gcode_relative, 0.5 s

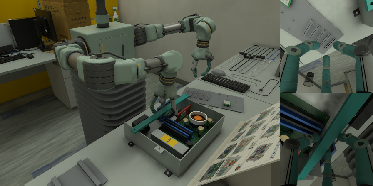R 424 4 101, -11 0 -99, -99 -1 11, 46, tips 0 -26 147, 27 21 150, -27 21 149. L 398 331 165, 0 0 -100, 0 -100 0, 33, tips 0 25 146, 21 -13 146, -21 -13 146. Base. Camera 840 -520 587, -63 59 -51, 69 72 -2

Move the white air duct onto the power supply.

T1 G91 G1 X0.0 Y0.0 Z0.0 A0.0 B0.0 C0.0 S88.4
T1 M100 (thumb) 0.0 -19.5 0.4
T1 M100 (index) 13.4 6.2 -0.5
T1 M100 (middle) -13.2 4.8 -0.5
T2 G91 G1 X0.0 Y0.0 Z0.0 A0.0 B0.0 C0.0 S34.0
